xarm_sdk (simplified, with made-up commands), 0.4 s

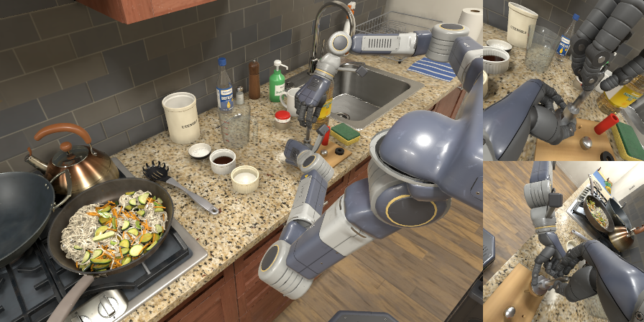R 496 -96 179, 5 -1 -100, -7 100 -2, 17, tips 15 31 125, 23 62 126, 6 63 125, -10 40 66, -21 39 60. L 504 -93 80, 23 -84 -50, -96 -26 0, 17, tips 17 -24 124, 16 -68 125, 6 -44 69, -10 -40 61, -21 -40 55. Base. Camera -38 622 759, 60 -48 -64, -66 -75 -4
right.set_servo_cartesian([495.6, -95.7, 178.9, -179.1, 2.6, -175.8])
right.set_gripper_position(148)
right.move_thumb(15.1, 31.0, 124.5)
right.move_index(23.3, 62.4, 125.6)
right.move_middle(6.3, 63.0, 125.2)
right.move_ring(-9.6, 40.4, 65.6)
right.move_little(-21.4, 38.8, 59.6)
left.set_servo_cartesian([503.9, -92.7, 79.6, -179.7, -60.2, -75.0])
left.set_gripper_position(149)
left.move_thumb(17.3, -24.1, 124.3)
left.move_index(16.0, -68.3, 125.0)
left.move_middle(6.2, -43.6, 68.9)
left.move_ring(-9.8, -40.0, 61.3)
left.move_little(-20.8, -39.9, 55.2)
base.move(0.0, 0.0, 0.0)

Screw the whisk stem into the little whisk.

right.set_servo_cartesian([500.2, -97.0, 177.7, -179.6, 0.7, -128.9])
right.set_gripper_position(149)
right.move_thumb(15.3, 31.1, 124.5)
right.move_index(23.3, 62.5, 125.6)
right.move_middle(5.9, 63.1, 125.7)
right.move_little(-21.2, 38.7, 59.7)
left.set_servo_cartesian([504.3, -92.6, 75.9, -179.9, -60.1, -74.9])
left.set_gripper_position(17)
left.move_thumb(15.4, -28.6, 123.7)
left.move_index(15.1, -67.4, 124.5)
left.move_middle(6.2, -44.6, 66.5)
left.move_ring(-9.8, -40.9, 58.9)
left.move_little(-21.2, -40.8, 53.4)
base.move(-0.1, -0.1, 0.0)
